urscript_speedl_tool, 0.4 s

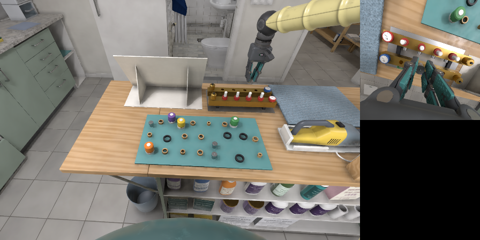R 344 455 739, -1 100 -1, -100 -1 4, 19. Base. Camera 622, 0 72 70, 100 0 0

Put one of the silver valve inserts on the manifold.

speedl(in_tool([-0.071, -0.127, 0.033, 0.00, 0.00, 0.00]), a=5)
rq_move(255)
set_base([0.000, 0.000, 0.000])
